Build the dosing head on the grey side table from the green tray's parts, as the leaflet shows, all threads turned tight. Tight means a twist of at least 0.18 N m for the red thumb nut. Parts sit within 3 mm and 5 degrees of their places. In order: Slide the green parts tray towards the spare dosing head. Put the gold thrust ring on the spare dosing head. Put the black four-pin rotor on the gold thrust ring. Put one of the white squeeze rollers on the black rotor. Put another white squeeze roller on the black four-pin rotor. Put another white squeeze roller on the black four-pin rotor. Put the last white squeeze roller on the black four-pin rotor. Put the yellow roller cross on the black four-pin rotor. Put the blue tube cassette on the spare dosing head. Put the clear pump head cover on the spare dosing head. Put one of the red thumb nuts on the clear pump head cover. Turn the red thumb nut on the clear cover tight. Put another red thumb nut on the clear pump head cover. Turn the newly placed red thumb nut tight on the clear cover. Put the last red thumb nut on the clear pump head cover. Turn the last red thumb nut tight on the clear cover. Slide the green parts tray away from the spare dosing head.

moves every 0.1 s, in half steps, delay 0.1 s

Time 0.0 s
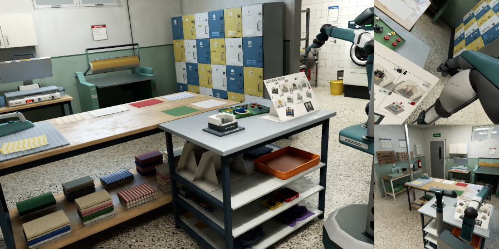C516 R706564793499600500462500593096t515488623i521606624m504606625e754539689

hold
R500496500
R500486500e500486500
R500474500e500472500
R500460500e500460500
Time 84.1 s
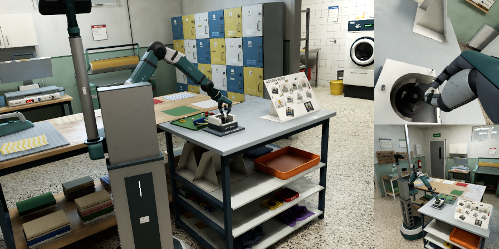C516 R548622712497597523599500516004t515533624i516560625m506544564e460518661

R500512500
R500512500
R500512500
R500512500
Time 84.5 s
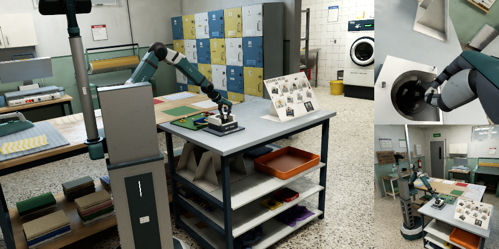C516 R548625712497597523599500516004t515533624i516560625m506544564e461519661

R500512500
R500512500
R500512500
R500512500
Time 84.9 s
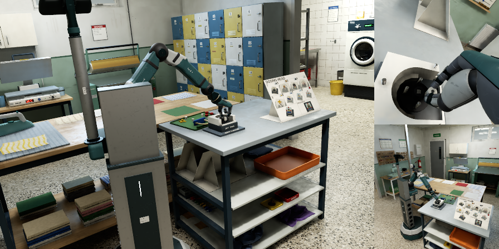C516 R548628712496597523599500516004t515533624i516560625m506544564e462520662

R498510500
hold
hold
hold
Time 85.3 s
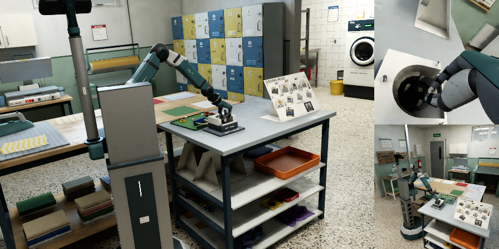C516 R548629712496597523599500516004t515533624i516560625m506544564e463520662

Rt501505499i501495499
Rt500501500i500499500
Rt500498500i500502500
Rt500496500i500504500
Rt500496500
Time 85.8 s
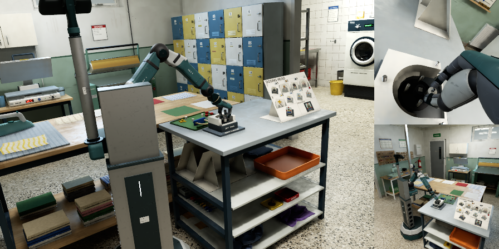C516 R548629712496597523599500516006t515532624i515561626m506544564e463520662

Ri500503500m500500501
Rm500499505
Rm500499504
R500492500i500501500m500498505
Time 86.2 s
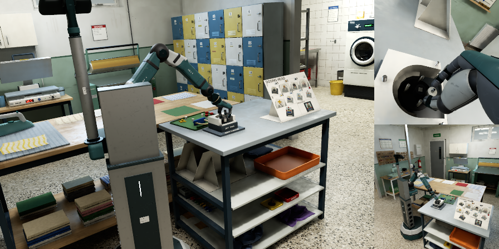C516 R548629712496597523599500516011t515528624i516565626m506544565e463520662

R500476500m500500506
R500456506502500500500
R500442520m500501504
R496446544506498500500
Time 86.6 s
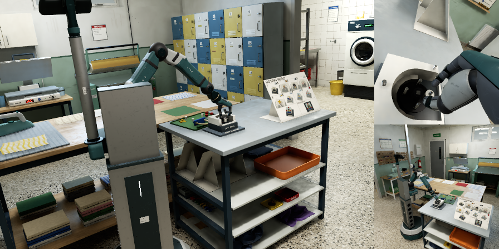C516 R548625712497597523599500516011t515528624i516566626m506543572e461519661

R492466574510498498500
R489494598514498500500
R485514608514496500500
R479524610514496500500
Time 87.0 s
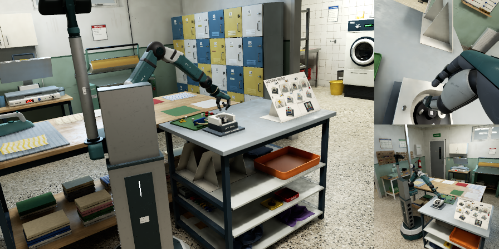C516 R547617726496596529598498517012t515528624i516566626m506543574e459518665

R473526608516496502500
R469526606516498502500
R467526604516496502500
R463526604514496502500
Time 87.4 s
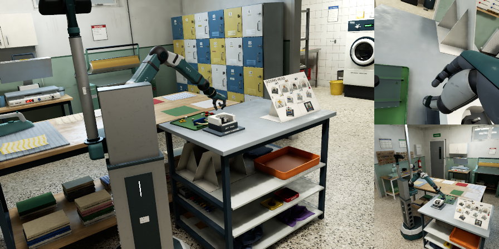C516 R542622748494592539598498520012t515528624i516566626m506543574e461525675

R459524602514496504500
R457524602514496504500
R453524600514496504500
R451524596514496504500
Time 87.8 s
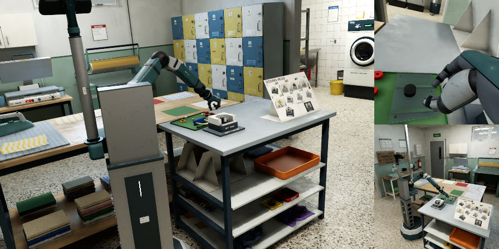C516 R534627770491588547597498522012t515528624i516566626m506543574e460532685

R451522588514496504500
R455520578512496504500
R458518566510496504500
R464514554508498504500
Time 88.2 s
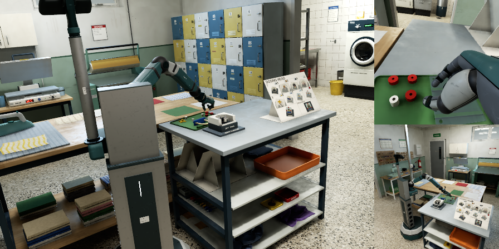C516 R524632788487583555597499525012t515528624i516566626m506543574e458540693

R472508538506498502500
R482506524504498502500
R492502512
R496502504502500500500
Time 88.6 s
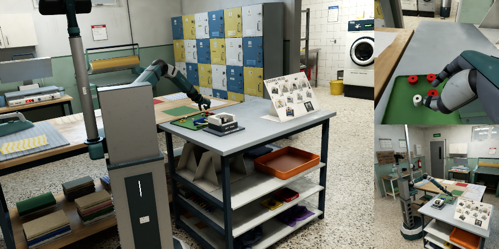C516 R518634797484580558596500527012t515528624i516566626m506543574e457543698

R498500500
hold
R498504506
R496516518500498500500
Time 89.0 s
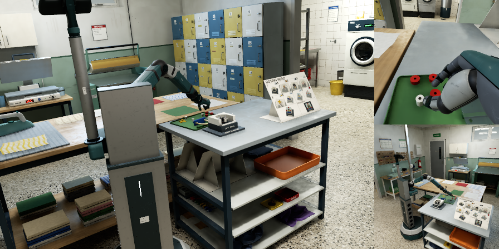C516 R517634797484580558596500527012t515528624i516566626m506543574e457544698

R494526528500496500500
R492530528
R494530522500498500500
R496530514500498500500
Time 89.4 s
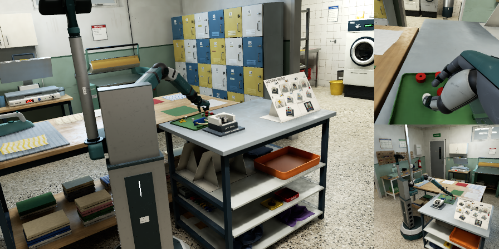C516 R516639802483580558596500529012t515528624i516566626m506543574e457549701

R498526508
R498522502
R500514500
hold
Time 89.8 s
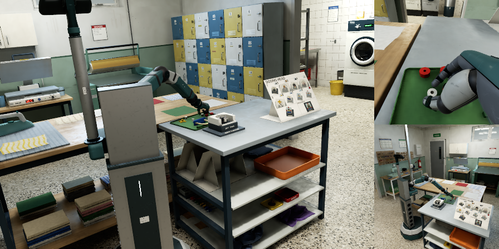C516 R515644804482580558596500529012t515528624i516566626m506543574e458554703

hold
hold
Rt500505500i500495500
Ri500494500
Rt500505500i500494500
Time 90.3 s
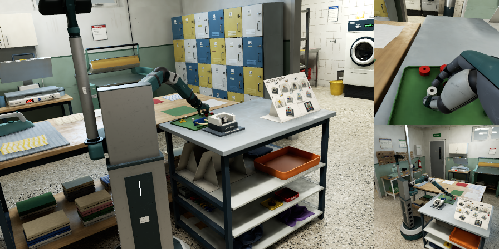C516 R516645804482580558596500529010t515529624i516565626m506543574e458554703

Rt500505500i501494500
Rt500503499i500495499
Rt500507498i501492497m500500498
Rt500509497i501490496m500500497
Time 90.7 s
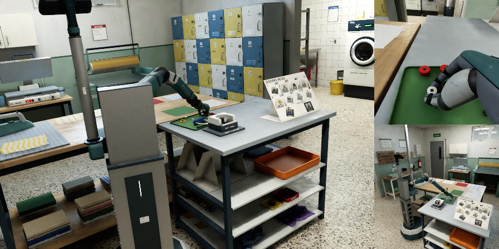C516 R516645804482580558596500529005t515532625i516561626m506543574e458554703

R498486500t501510497i502492497m500500497
R500470498t501511497i502490497m500500497
R510454484500502500500m500500497
R524446468500506500500i501490497m500500497
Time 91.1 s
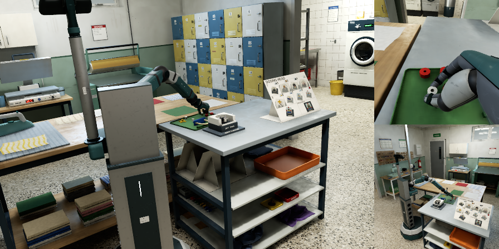C516 R515642804482580558596500529004t515533624i516560625m507543571e457552702

R538448444500510500500
R549458424500512500500m500500497
R555468410500514500500
R555474404500516500500
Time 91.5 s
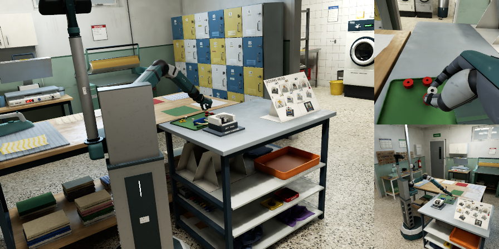C516 R523632794486580559597500523004t515532624i516560625m507543567e458542696

R553478400500516500500m500500497
R549478398500516500500
R547478396498516500500
R543478396498518502500m500501499
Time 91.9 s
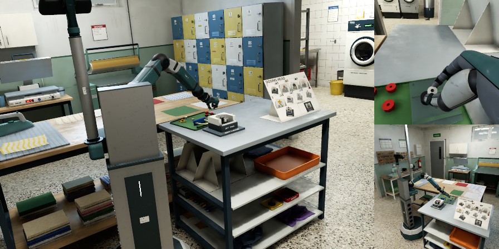C516 R534627773493579561599499512004t515532624i516560625m507544564e461533686

R539480394500518502500
R537480392500518500500
R533478390498516500500
R529478390498516500500
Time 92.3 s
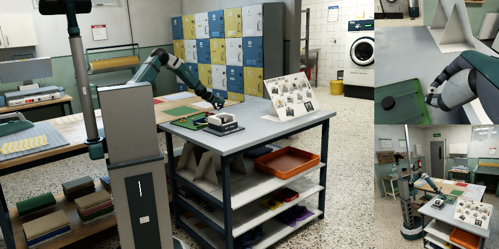C516 R542623752501579561600500499005t515532624i516560625m507544563e461526675

R523480392500518500500
R519484398500516500500
R513492410500514500500
R510502428500512500500
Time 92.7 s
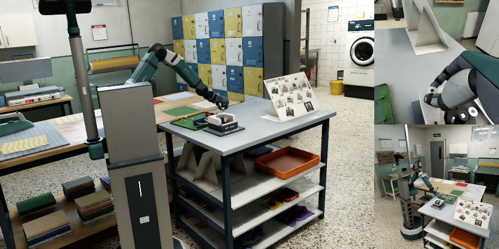C516 R548619730508579560599500487005t515532624i516560625m507544563e459519666

R508516452500508500500
R504526476
R502520492
hold
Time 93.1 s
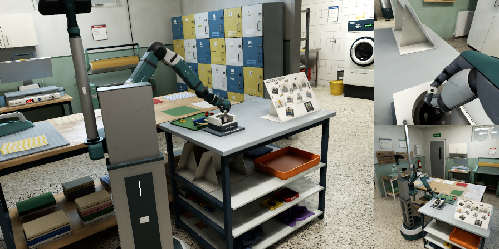C516 R549621720512579560598499481005t515532624i516560625m507544563e460518662

R500500498
hold
hold
R502504500498498502500
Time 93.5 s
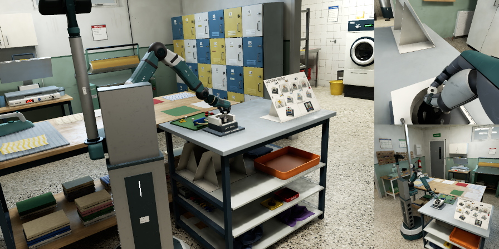C516 R549622719512579560598499481005t515532624i516560625m507544563e461519662

R502508502496498502500
R502510502496498502500
R500510500
R500510500
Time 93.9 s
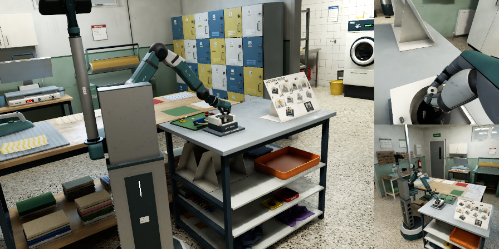C516 R550624719510581558598500482005t515532624i516560625m507544563e461519663

R500510500
R500510500
R500510500
hold
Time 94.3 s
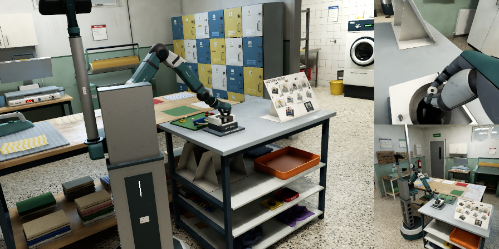C516 R550626719510581558598500482005t515532624i516560625m507544563e462520663

R500504500
hold
hold
Rt501509498i501492498
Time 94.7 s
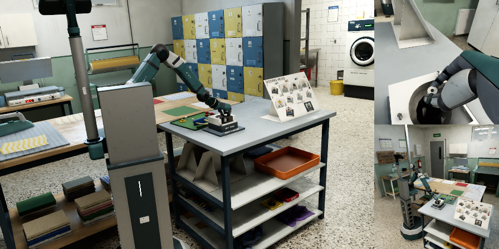C516 R550627719510581558598500482005t515532624i516560625m507544563e463521664

Rt500503499i500497499
Rt500499500i500501500
Rt500497500i500503500
Rt500495500i500505500
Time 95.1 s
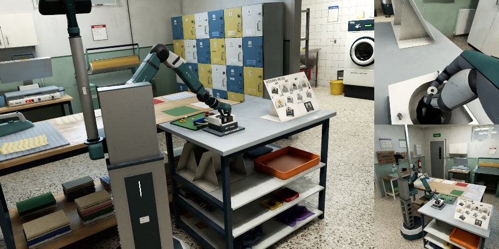C516 R550627719510581558598500482007t515531625i515561626m507545563e463521664

hold
Rt500498500m500500502
Rm500497504
R500498500m500499507
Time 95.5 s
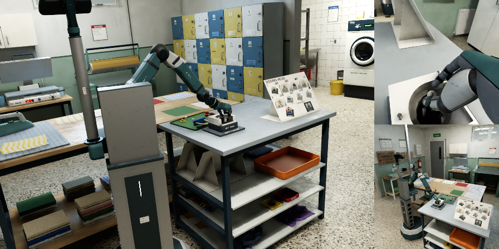C516 R550627719510581558598500482013t515527625i515566626m507544564e463521664

R500484500m500500504
R498468504500498500500m500500503
R488458522496492500500m499500502
R478460548492484500500
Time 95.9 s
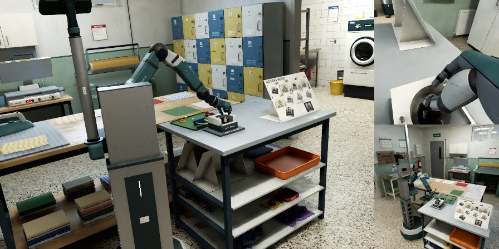C516 R549622720510581558599500483012t515527625i515566626m507543570e461519663

R466476574488476498500m500500502
R457494594486470498500m500500502
R447510602484466498500m500500502
R443514602484466498500m500500502
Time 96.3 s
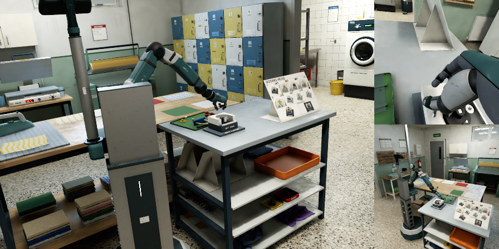C516 R542619735501586551600498501012t515527625i515566626m506543572e457518666

R439516598484466496500m500501502
R435518596486466496500
R431518594486466496500
R427518594486466496500
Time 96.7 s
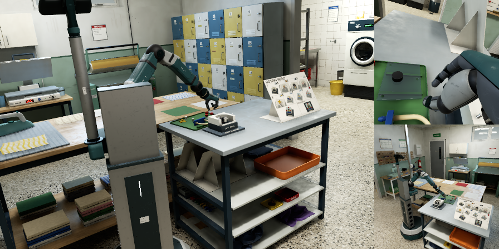C516 R529623754492591540597497526012t515527625i515566626m506543574e456521675

R425516591486466494500
R421516589488464494500
R419516585488466494500
R415518581488466494500
